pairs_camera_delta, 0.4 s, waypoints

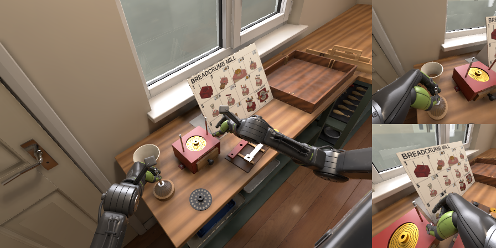R 121 23 780, -52 43 74, 36 -68 64, 18, tips 15 24 124, 15 70 125, 6 43 74, -10 40 66, -21 39 60. L -99 173 665, 53 32 79, 62 48 -62, 2, tips 14 -37 124, 25 -53 126, 6 -55 125, -10 -40 63, -21 -39 57. Base. Camera 682, -13 -71 -69

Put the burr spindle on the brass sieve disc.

R: grip=-1 thumb thumb_x=+0 thumb_y=-1 thumb_z=+0 index index_x=+0 index_y=-1 index_z=+0 middle middle_x=+0 middle_y=+0 middle_z=+0 ring ring_x=+0 ring_y=+0 ring_z=+0 little little_x=+1 little_y=+0 little_z=-1 | L: position x=+1 y=-18 z=-16 grip=-2 thumb thumb_x=+1 thumb_y=-9 thumb_z=-3 index index_x=-2 index_y=+7 index_z=-3 middle middle_x=-1 middle_y=+5 middle_z=-2 ring ring_x=+0 ring_y=+0 ring_z=-4 little little_x=+1 little_y=-1 little_z=-3
